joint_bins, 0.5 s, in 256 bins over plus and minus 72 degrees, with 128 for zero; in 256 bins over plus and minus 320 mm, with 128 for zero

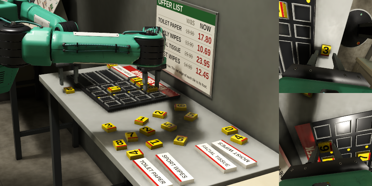R joints 87 41 -95 85 88 -83 -30, 668 -255 37, 0 0 -100, -96 27 0, 43. L joints 86 19 -95 114 -96 86 -13, 444 -7 46, 0 0 -100, -95 32 0, 49. Torso joints 606. Base. Camera -607 -1459 695, 66 66 -37, 71 -70 2

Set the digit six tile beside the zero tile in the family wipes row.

127 128 128 127 128 129 128 134 128 128 128 128 128 128 128 113 128 128 128 128
